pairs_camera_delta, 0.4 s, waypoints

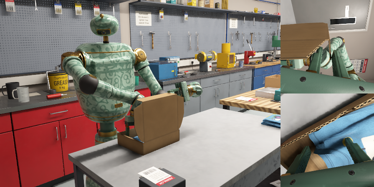R -28 240 1366, -4 99 12, 90 -2 43, 78. L 164 5 1346, -76 14 -64, -20 -98 3, 23. Base. Camera 525, -4 -98 -19

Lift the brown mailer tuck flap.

R: position x=-1 y=-33 z=-8 rotation rx=-0.2 ry=-2.4 rz=-1.1 grip=-5 | L: position x=+10 y=-2 z=+9 rotation rx=+0.0 ry=+0.0 rz=-0.1 grip=-1 | base forward=+0 left=+0 turn_left=+0.0
